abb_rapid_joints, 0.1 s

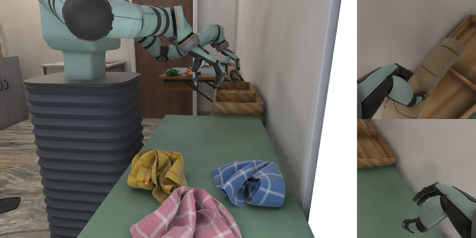R joints 51 62 -55 126 67 -87 89, 447 -173 161, 0 0 -100, 98 20 0, 43, tips 12 11 104, 18 67 105, 3 67 105. L joints 30 40 -6 94 67 -101 47, 537 339 128, -10 0 -99, -99 1 10, 14, tips 15 -29 103, 18 -56 104, 4 -54 105. Torso joints 312. Base. Camera 482 -987 297, -14 95 -29, 99 14 -1
T_ROB_R: MoveAbsJ [51.2,62.4,-55.1,125.9,66.6,-87.0,88.7], vmax, fine, tool0;
T_ROB_R: g_MoveTo 43.4;
T_ROB_R: Set_thumb [12.1,11.3,104.2];
T_ROB_R: Set_index [18.0,67.1,105.1];
T_ROB_R: Set_middle [3.3,67.4,104.9];
T_ROB_L: MoveAbsJ [30.0,39.5,-6.2,94.1,66.9,-100.8,46.7], vmax, fine, tool0;
T_ROB_L: g_MoveTo 13.8;
T_ROB_L: Set_thumb [14.6,-28.7,103.4];
T_ROB_L: Set_index [17.5,-56.2,104.3];
T_ROB_L: Set_middle [3.9,-54.1,105.4];
Set_torso [311.9];
Set_base [0.0,0.0,0.0];

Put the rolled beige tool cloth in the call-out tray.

T_ROB_R: g_MoveTo 43.8;
T_ROB_R: Set_thumb [12.3,11.0,104.2];
T_ROB_R: Set_index [18.0,66.8,105.1];
T_ROB_R: Set_middle [3.4,66.9,104.9];
T_ROB_L: MoveAbsJ [30.1,39.6,-6.2,94.2,67.0,-101.0,46.8], vmax, fine, tool0;
T_ROB_L: g_MoveTo 0.2;
T_ROB_L: Set_thumb [15.3,-46.1,97.0];
T_ROB_L: Set_index [17.0,-47.2,102.2];
T_ROB_L: Set_middle [3.6,-46.0,102.2];
Set_base [0.0,5.1,0.0];
